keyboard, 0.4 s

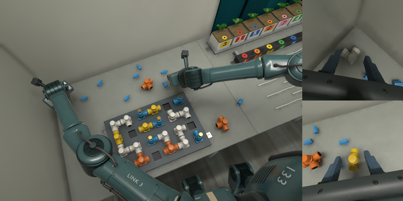R 64 733 478, -23 79 58, 93 1 36, 54. L -442 733 383, -40 86 33, 63 -1 78, 56. Base. Camera 798, -6 90 44, 100 6 0

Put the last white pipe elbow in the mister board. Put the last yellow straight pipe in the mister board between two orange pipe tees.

R> f3 x36 L> f4 x39
